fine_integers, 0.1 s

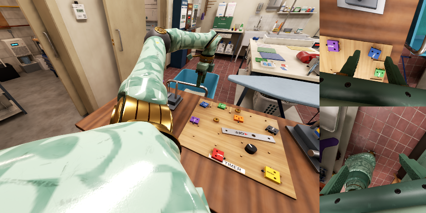R 444 -281 175, 0 0 -100, 0 -100 0, 110. L 397 667 159, -1 0 -100, 67 74 -1, 54. Base. Head 83 38. Camera 97 85 475, 9 78 -62, 99 -12 0
44445,-28107,17468,31403,10,8,11000,39682,66679,15902,-11311,-29171,82,5374,0,0,0,14523,6705

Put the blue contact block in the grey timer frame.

44437,-28102,17468,31415,8,0,11000,42728,65450,10319,-12795,-28639,52,5374,-4,3,-1,14510,6703
